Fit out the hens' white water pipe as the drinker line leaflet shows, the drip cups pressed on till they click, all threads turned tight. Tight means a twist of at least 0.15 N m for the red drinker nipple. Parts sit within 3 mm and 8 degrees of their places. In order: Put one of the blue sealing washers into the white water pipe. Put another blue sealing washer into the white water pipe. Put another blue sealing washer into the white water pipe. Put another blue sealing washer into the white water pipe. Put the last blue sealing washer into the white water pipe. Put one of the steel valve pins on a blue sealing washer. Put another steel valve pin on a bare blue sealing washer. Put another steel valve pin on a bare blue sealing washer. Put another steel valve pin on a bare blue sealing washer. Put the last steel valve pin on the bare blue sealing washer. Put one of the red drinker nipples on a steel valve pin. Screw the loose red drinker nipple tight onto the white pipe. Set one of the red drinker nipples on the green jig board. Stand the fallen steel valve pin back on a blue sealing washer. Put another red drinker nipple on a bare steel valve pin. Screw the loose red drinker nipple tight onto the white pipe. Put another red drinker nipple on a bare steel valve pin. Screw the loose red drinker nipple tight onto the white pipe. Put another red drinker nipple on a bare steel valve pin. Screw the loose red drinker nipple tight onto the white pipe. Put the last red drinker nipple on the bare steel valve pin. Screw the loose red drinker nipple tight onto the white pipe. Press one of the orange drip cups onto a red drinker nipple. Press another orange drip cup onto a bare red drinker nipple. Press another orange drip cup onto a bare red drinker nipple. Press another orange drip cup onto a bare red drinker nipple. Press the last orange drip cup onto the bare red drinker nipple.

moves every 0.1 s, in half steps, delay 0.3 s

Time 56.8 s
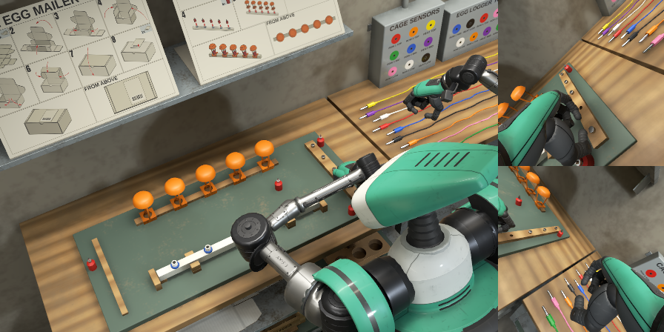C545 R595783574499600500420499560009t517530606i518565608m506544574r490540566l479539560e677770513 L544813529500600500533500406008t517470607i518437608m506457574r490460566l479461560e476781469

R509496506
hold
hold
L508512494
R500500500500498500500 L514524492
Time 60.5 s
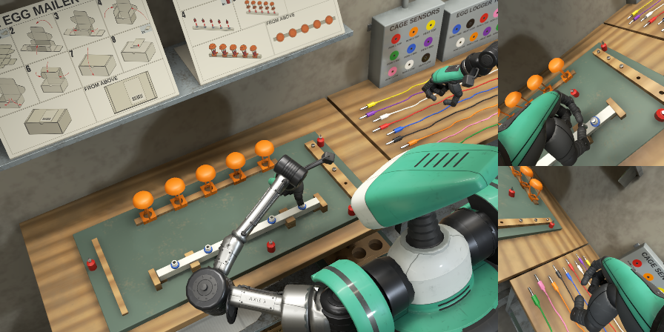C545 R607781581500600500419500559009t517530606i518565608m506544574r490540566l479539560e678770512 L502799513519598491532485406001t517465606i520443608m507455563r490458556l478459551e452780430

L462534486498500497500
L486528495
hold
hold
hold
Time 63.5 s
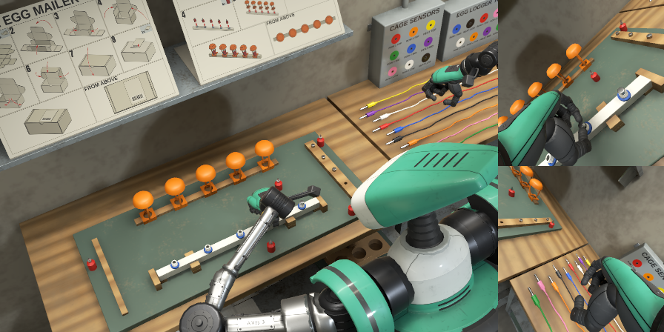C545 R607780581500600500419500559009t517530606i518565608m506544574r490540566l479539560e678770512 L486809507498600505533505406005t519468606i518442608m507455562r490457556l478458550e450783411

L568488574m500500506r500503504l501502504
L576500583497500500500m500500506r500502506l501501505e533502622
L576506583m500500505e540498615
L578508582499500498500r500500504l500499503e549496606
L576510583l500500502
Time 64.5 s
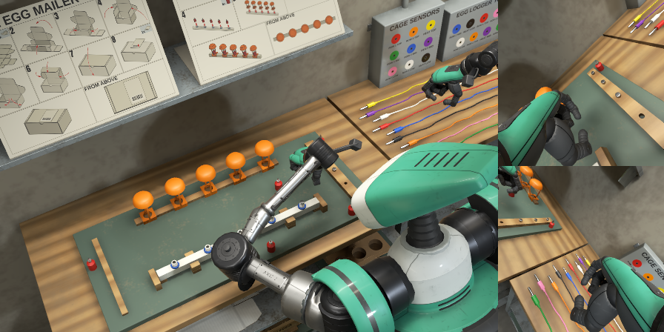C545 R607780581500600500419500559009t517530606i518565608m506544574r490540566l479539560e678770512 L517805541499600501533501406010t518471606i517435608m507456574r490460566l478461559e465783457

L528534531
L510526513
R499498498
hold
hold
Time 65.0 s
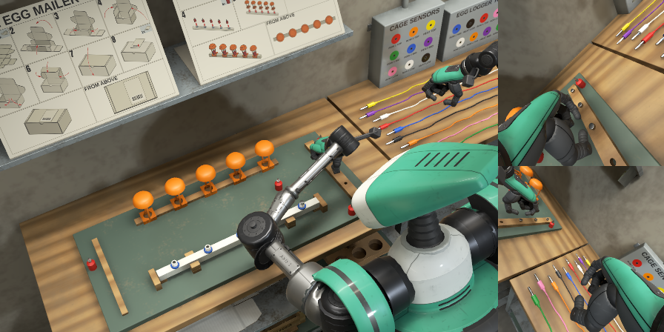C545 R607781581500600500419500559009t517530606i518565608m506544574r490540566l479539560e678770512 L530812555500600500534500406010t518471606i517435608m507456574r490460566l478461559e480783471

L507512500i500501500
L513522500t500499500
L512526499
L504520499
L502512499
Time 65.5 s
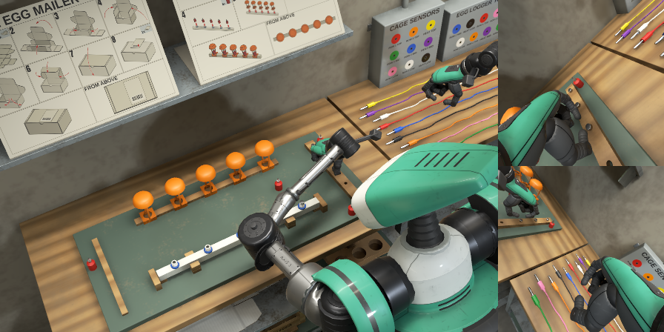C545 R607780581500600500419500559009t517530606i518565608m506544574r490540566l479539560e678770512 L531815555500600500534500406010t518471606i517435608m507456574r490460566l478461559e480784471

hold
hold
Lt500498500i500503500
Lt500496500i501505500
hold
Lt500497500i501504500
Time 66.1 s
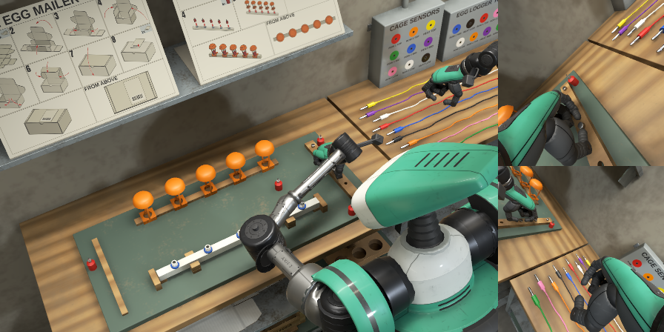C545 R607780581500600500419500559009t517530606i518565608m506544574r490540566l479539560e678770512 L532818555500600501534500406009t518470606i518436607m507456574r490460566l478461559e481786472

Lt500502500i500504501
Li500504501
Lt500501500i499500500
Lt500497499i500501499m500500499r500500499
Lt501494498i501503498m500500497r500500497l501499498
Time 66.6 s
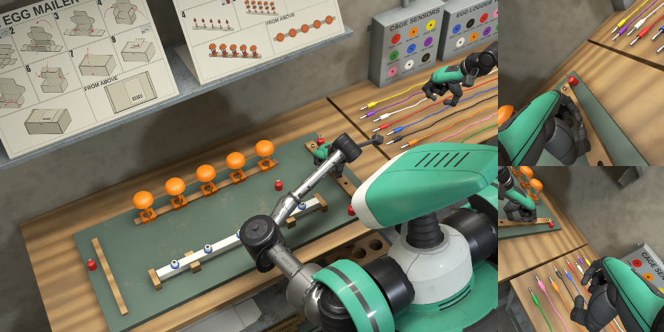C545 R607780581500600500419500559009t517530606i518565608m506544574r490540566l479539560e678770512 L532818555500600501534500406003t518468606i519442608m507456574r490460566l478461559e481786472

Lt501494497i501504497
L499498498i501504498m500500497r500500497l501499497
L500490500t500494498i501505498m500500497r500500497
L496478498t500495498i501506498m500500497l500500498
L482460486499502498500m500500497r500500497l500500498
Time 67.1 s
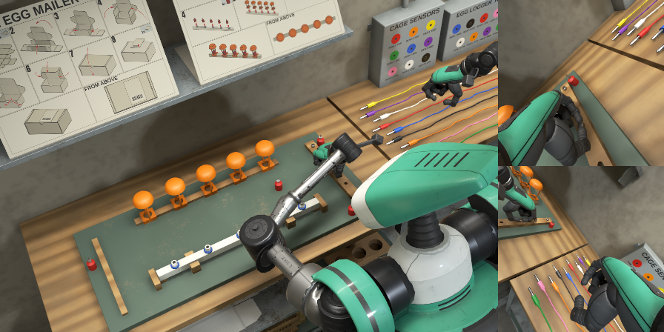C545 R607780581500600500419500559009t517530606i518565608m506544574r490540566l479539560e678770512 L532818555500600500534500406001t518466606i519443607m507456571r490460564l479461558e481786472

L465450469498502497500t501494498m500500497l500500498
L440456450496500495500m500500497r500499497l500499498e446488458
L422470436497500492500e431496437
L412480428496500491500i501506497m500500497r500499498l500499498e427504422
L410488425494500489500e431508414
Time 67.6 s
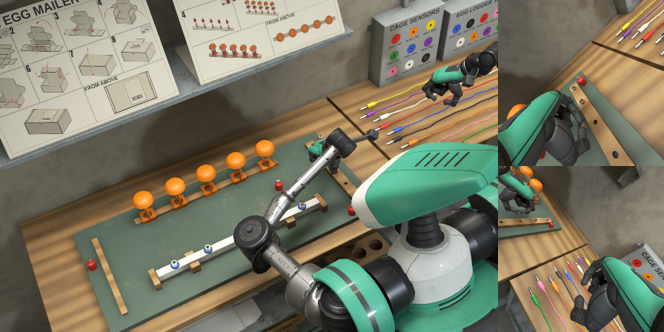C545 R607780581500600500419500559009t517530606i518565608m506544574r490540566l479539560e678770512 L527810551502600500533499406001t518466606i519444608m507456567r490460560l479460554e478784470

L408490423494500489500m500499498r500499498l500499498
L408492423494500489500
L410490425492500489500
L410490425492500489500r499498499
L410490425493500488500
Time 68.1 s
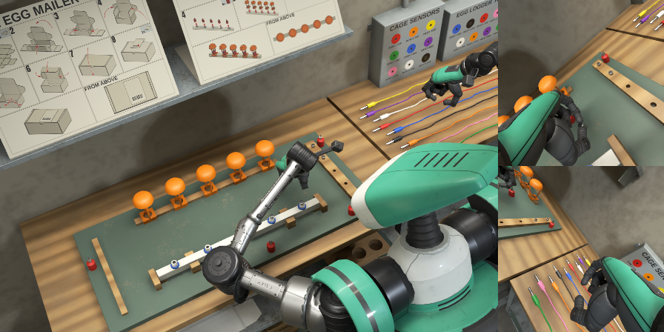C545 R607780581500600500419500559009t517530606i518565608m506544574r490540566l479539560e678770512 L505806532510599497533494406001t518466606i519444608m507455563r490459557l478459551e460785449

L410492425494500489500e476488393
L410492425494500489500e483482393
L411490424494500489500
L411492424493502490500
L415494429494502492500
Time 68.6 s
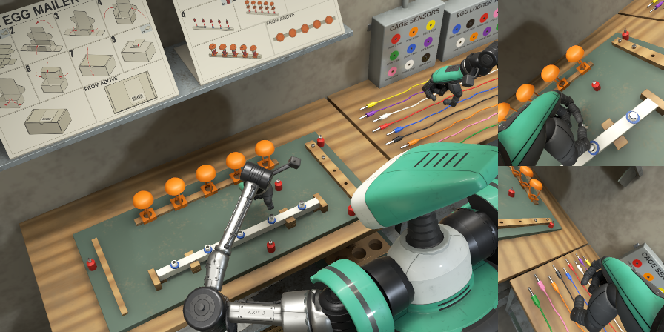C545 R607780581500600500419500559009t517530606i518565608m506544574r490540566l479539560e678770512 L482803513519598492532486406001t518466606i519444608m507455563r489457556l478458551e451785423

L434504444
L458510464498500497500
L480508483
hold
L500500500
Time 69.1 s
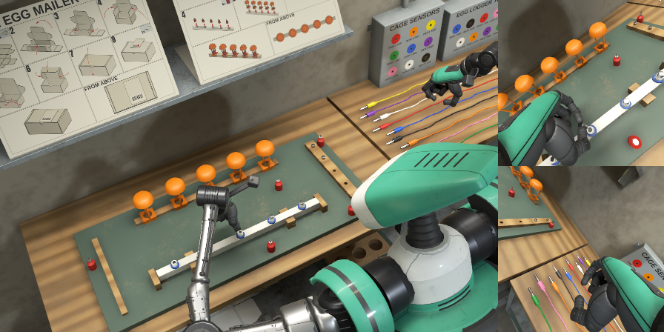C545 R607780581500600500419500559009t517530606i518565608m506544574r490540566l479539560e678770512 L463803496526596488531480407001t518466606i519444608m507455563r489457556l478458551e451780400

hold
L503500500
L512504503501500504500
L522508506503500510500
L522510506503500510500
L515508504502500509500
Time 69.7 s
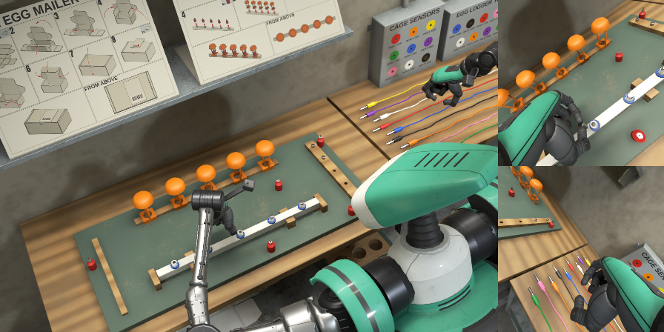C545 R607780581500600500419500559009t517530606i518565608m506544574r490540566l479539560e678770512 L461804495526596487531479407001t518466606i519444608m507455563r489457556l478458551e452779398

L504508502
L497508502
L496506501501500502500
L498504501503500508500
L502504499511500522500
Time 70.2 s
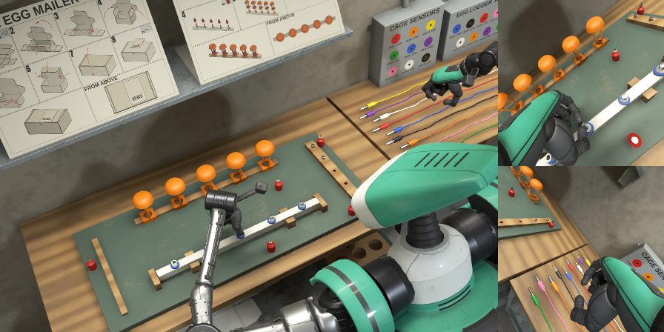C545 R607780581500600500419500559009t517530606i518565608m506544574r490540566l479539560e678770512 L464806496520597489532483407001t518466606i519444608m507455563r489457556l478458551e451780398

L506506495516500535500
L508508494516500535500
L506510498513500528500
L503508500509500516500
hold
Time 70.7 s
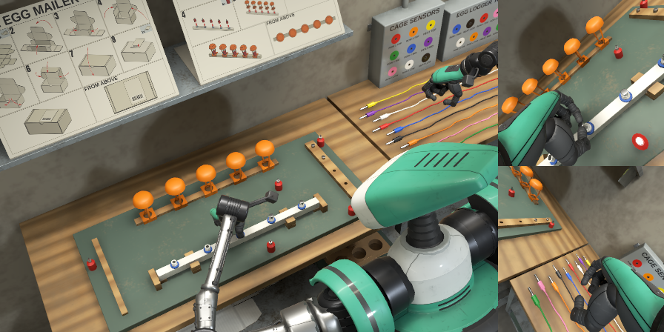C545 R607780581500600500419500559009t517530606i518565608m506544574r490540566l479539560e678770512 L464808496503600497533496406001t518466606i519444608m507455563r489457556l478458551e452779394

L502500499
hold
hold
L500500500t501496498
L500502500t500498499i500502499
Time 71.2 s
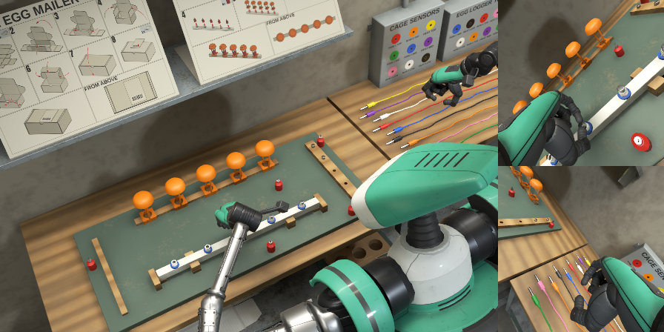C545 R607780581500600500419500559009t517530606i518565608m506544574r490540566l479539560e678770512 L465809496493600502533504406001t518466606i519444608m507455563r489457556l478458551e453778391

L500500500t500501500i500499500
L499496498t500501500
L499490498t500502500i500498500
L502480503t500503500i500498500
L519470523t500505500i500494500m500500501r500501501l500500501
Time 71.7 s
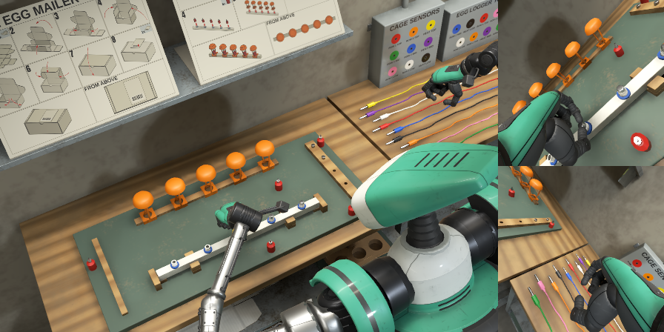C545 R607780581500600500419500559009t517530606i518565608m506544574r490540566l479539560e678770512 L465809496493600502533504406003t518467607i519443608m507455563r489457556l478458551e453778391

L540464547499500498500i499494500m500501505r500502504l501502503e484520582
L557478570t500501500m500501506r500501503l500501503
L566492583499500498500i499498500m500500506r500501506l501502505
L570506588m499500506l500501503
L571508589500500497500m499500505
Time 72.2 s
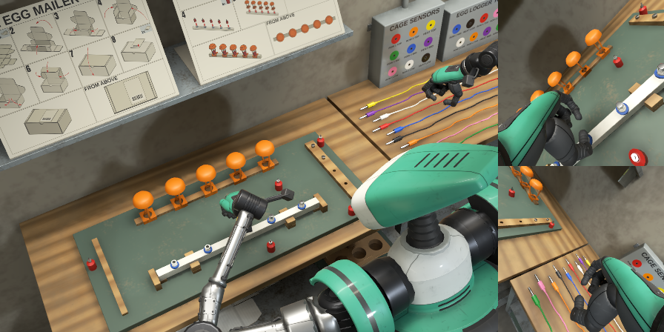C545 R607780581500600500419500559009t517530606i518565608m506544574r490540566l479539560e678770512 L470803502494600501534503406011t518472606i519436608m507456566r490458558l478459553e451780399

L573510588r500500502l501500502
L573510588500500497500r500500502l501500502e533506608
L571510586m500500501r500500502
L570510588500500497500l500500502
L571510586r500501501
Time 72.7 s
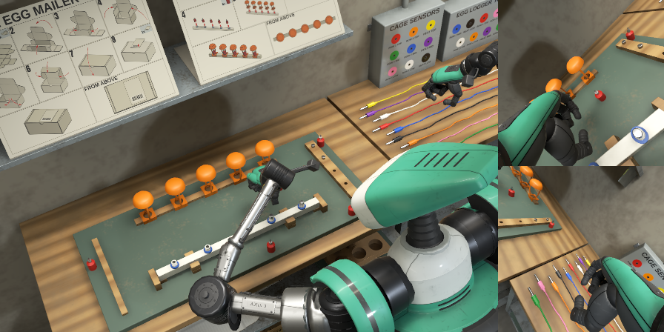C545 R607780581500600500419500559009t517530606i518565608m506544574r490540566l479539560e678770512 L488805525496600500534502406010t518471607i518435608m506456573r490459563l478461557e453787431

L570510588500500497500
L570510588r500501501
L570512588502500496500e565488574
L570512585
L565514581
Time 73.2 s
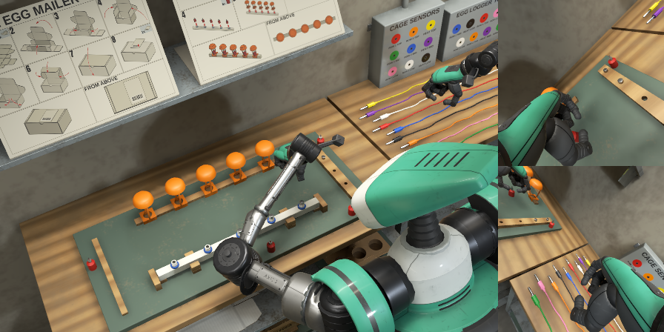C545 R607780581500600500419500559009t517530606i518565608m506544574r490540566l479539560e678770512 L506807548498600499534500406010t518471606i518435608m506456574r490460566l478461560e466787457

L549520563502500499500
L531522542
L511516519
L504506505
hold
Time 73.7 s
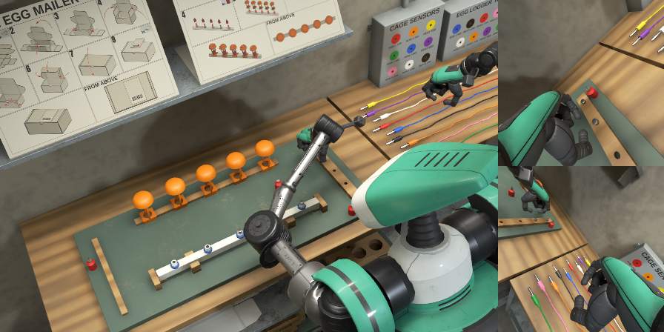C545 R607780581500600500419500559009t517530606i518565608m506544574r490540566l479539560e678770512 L522811567500600499534499406010t518471606i518435608m506456574r490460566l478461560e484784474

hold
L507512500i500501500
L514524499t500497499i500503499m500500499r500500499l501500499
L514526499t499500500i500501500m500500501r500499500l501500500
L507520500t500499500m500500501
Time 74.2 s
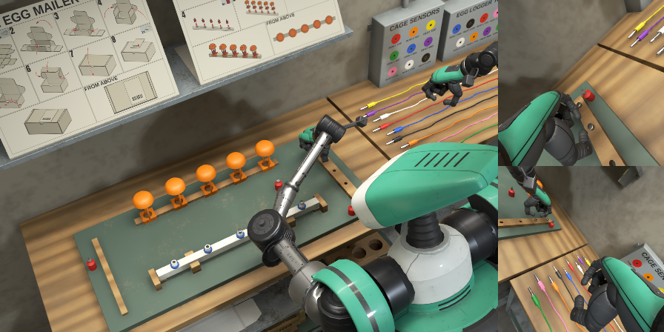C545 R607780581500600500419500559009t517530606i518565608m506544574r490540566l479539560e678770512 L523813569500600500534500406010t518471606i518435608m506456574r490460566l478461560e486785475

Lr500500501
hold
hold
hold
Lt499495500i500505500
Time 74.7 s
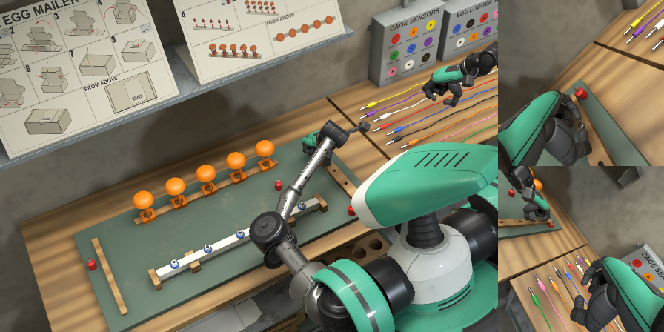C545 R607780581500600500419500559009t517530606i518565608m506544574r490540566l479539560e678770512 L525818569500600500534500406008t518469606i518436607m506456574r490460566l479461560e487788475

hold
Lt500496500
Lt500503500i500504501
Li500504501
Li500505500
L499504498i500505500
Li501505500
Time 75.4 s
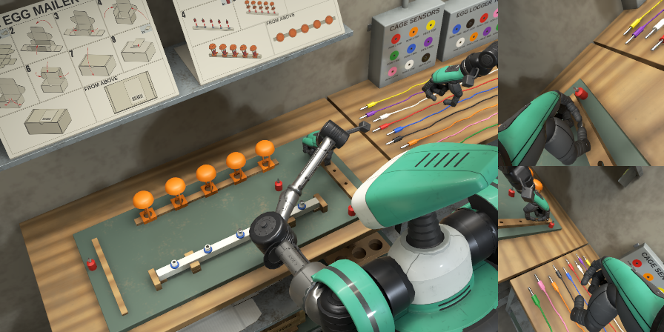C545 R607780581500600500419500559009t517530606i518565608m506544574r490540566l479539560e678770512 L525818569500600500534500406003t517467607i518441608m506456574r490460567l479461560e487788475

Lt500499500i500501500
Lt501496499i501501499m500500499r500500499l500500499
Lt501494498i501503498m500500497r500500497l500500497
Lt501494497i501505497
L500496500m500500497r500500497
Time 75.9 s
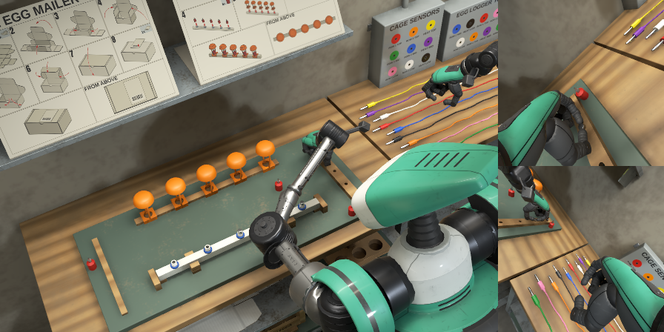C545 R607780581500600500419500559009t517530606i518565608m506544574r490540566l479539560e678770512 L525818569500600500534500406003t517469607i519445608m506456574r490460566l479461560e487788475

L500486500m500500497r500500497l501499498
L491470492m500500497l501499498
L474452475500500497500m500500497r500500497l501499498e469480485
L451452454499500496500m500500497r500500497l500500498
L431464434498500494500
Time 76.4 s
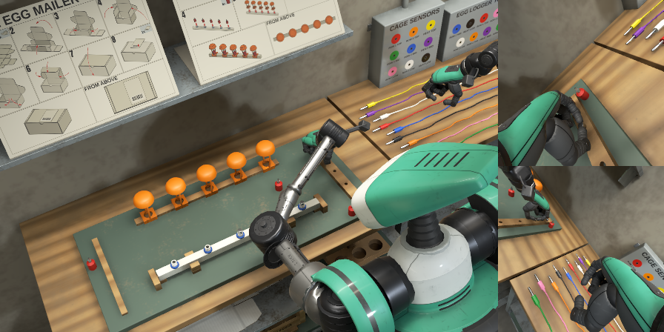C545 R607781581500600500419500559009t517530606i518565608m506544574r490540566l479539560e678770512 L525816568500600500534500406001t518466606i519444608m506456570r490460562l479460556e487787475

L419480421495500494500m500500497r500499497l500500498
L414488417495500494500
L412492415494500492500m500500497l500499498e429510418
L412492415496500491500e435506412
L412492415496500491500m500499498r500499499e442504408
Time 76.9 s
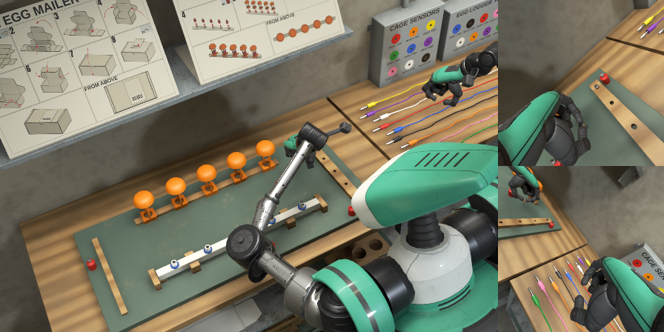C545 R607780581500600500419500559009t517530606i518565608m506544574r490540566l479539560e678770512 L510807554504600499534498406001t518466606i519444608m506456566r490460558l479460553e474786465

L414492417494500492500
L414492417493502490500
L412492415493502490500r499499499l500499499
L412492415496500491500
L415492416496500491500
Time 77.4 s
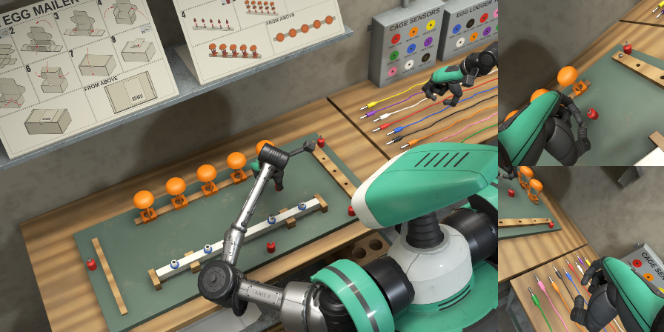C545 R607780581500600500419500559009t517530606i518565608m506544574r490540566l479539560e678770512 L488805532511599496534492406001t518466606i519444608m506455563r490458557l478459551e458789443

L415492416496500491500
L414492417494500492500e490476406
L414492417494500492500
L414492417496500491500
L415494416497500492500
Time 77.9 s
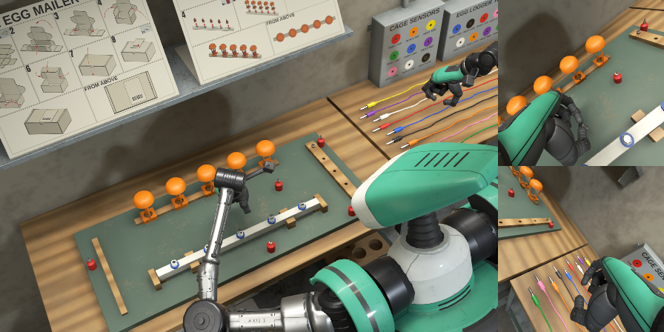C545 R607780581500600500419500559009t517530606i518565608m506544574r490540566l479539560e678770512 L467803511519598492532486406001t518466606i519444608m506455563r490458556l478458551e451787417

L416494418495500494500
L429500428496500495500t499497498r500499500
L449508448498500497500
L470512470
hold
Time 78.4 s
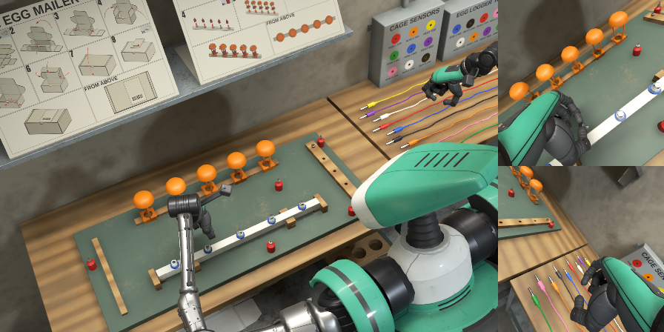C545 R607780581500600500419500559009t517530606i518565608m506544574r490540566l479539560e678770512 L445802490526596489531481407001t518466606i519444608m506455563r490458556l478458551e452780395

L496502498499500498500
hold
hold
hold
L515502504500502507500
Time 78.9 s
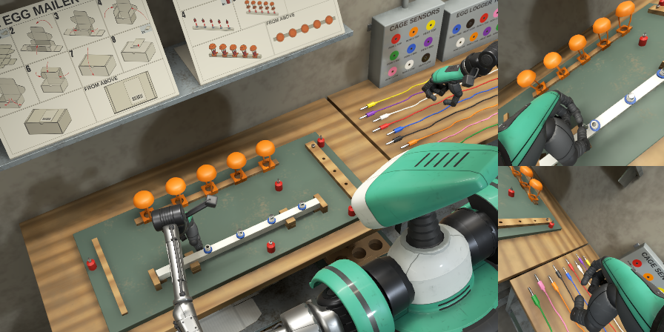C545 R607780581500600500419500559009t517530606i518565608m506544574r490540566l479539560e678770512 L439804484527595488531479407001t518466606i519444608m506455563r490457556l478458551e454777389

L526506505502502513500
L524508505504500515500
L514508502503500510500
L504508502
L497508502
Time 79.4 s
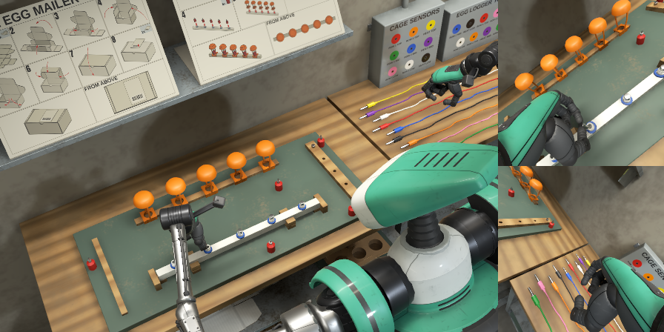C545 R607780581500600500419500559009t517530606i518565608m506544574r490540566l479539560e678770512 L443805485522597489531482407001t518466606i519444608m506455563r490457556l478458551e454777388

L494506502502500503500
L497504502504500509500
L502504499509500523500
L506506495515498534500
L508510494516498535500
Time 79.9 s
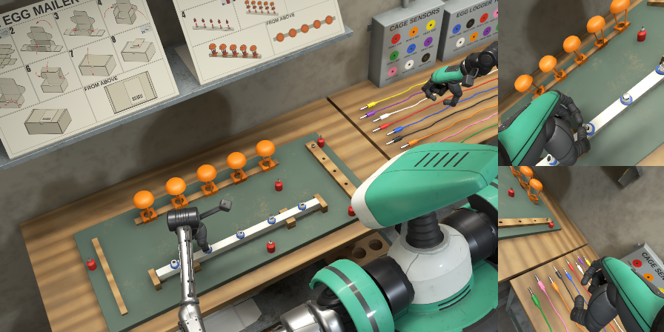C545 R607780581500600500419500559009t517530606i518565608m506544574r490540566l479539560e678770512 L443807486517598490532485406001t518466606i519444608m506455563r490457556l478458551e455776387

L508514497513500528500
L504508499509502516500
hold
hold
hold
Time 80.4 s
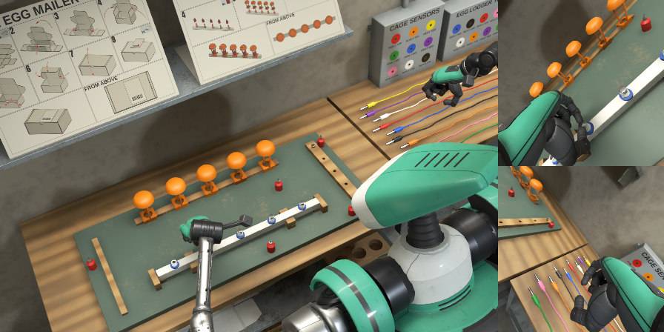C545 R607780581500600500419500559009t517530606i518565608m506544574r490540566l479539560e678770512 L443809485492600501534504406001t517466606i519444608m506455563r490457556l478458551e459769377

Lt500499499i500504498
L500500500t500499500i500501500
Lt500501500i500499500
L500498500t500502500i500498500
L500492500t500503500i500498499
L502484503t500503500i500497500
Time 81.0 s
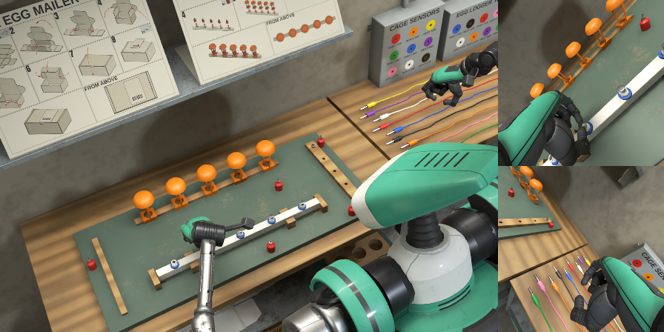C545 R607780581500600500419500559009t517530606i518565608m506544574r490540566l479539560e678770512 L443809485492600503533505406002t517466606i519444608m506455563r490457556l478458551e460767376

L513476518t500505500i499493500m500501504r500501504l501502503
L529470539t500502500i499494500m500501506l500501503
L546472563499498498500m500500506r500502507l501502505
L558478579t500499500m500500506r500500504l500501502e463572612
L564484587499500498500m500500506r500499503l501502504e473562625
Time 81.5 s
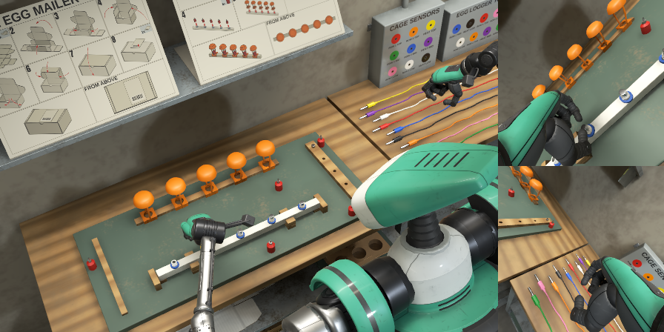C545 R607780581500600500419500559009t517530606i518565608m506544574r490540566l479539560e678770512 L444806487491600503533505406008t517471606i518439608m506456563r490457557l478458551e459769378

L567484590r500500502e484548629
L568486589499500498500r500500502e495536628
L567486587500500497500l500500502
L567484587500500497500r500501501
L567486587r500501501
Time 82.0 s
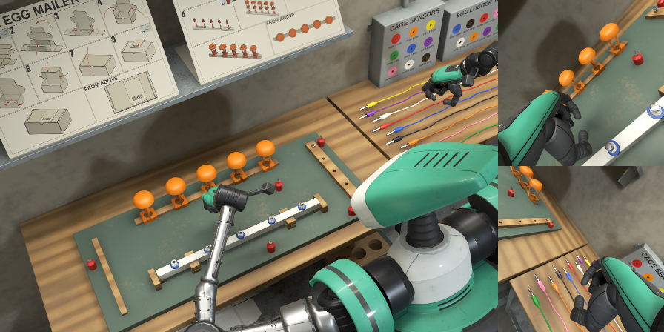C545 R607780581500600500419500559009t517530606i518565608m506544574r490540566l479539560e678770512 L458801506493600502534504406010t517471607i518435608m506456573r490458563l479461557e451785405

L567486587
L567486587500500497500r500501501
L567486587
L565486588500500497500e545478591
L564484587
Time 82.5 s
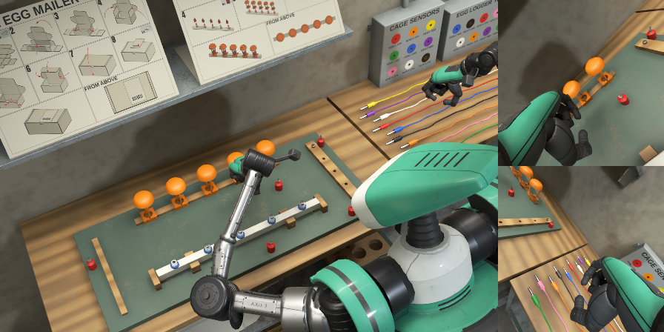C545 R607780581500600500419500559009t517530606i518565608m506544574r490540566l479539560e678770512 L476797529494600501534503406010t517471607i518435608m506456574r490459565l478461559e455788436

L564484587
L566486586502500499500
L567488587500500497500
L565490588
L564496587500502497500
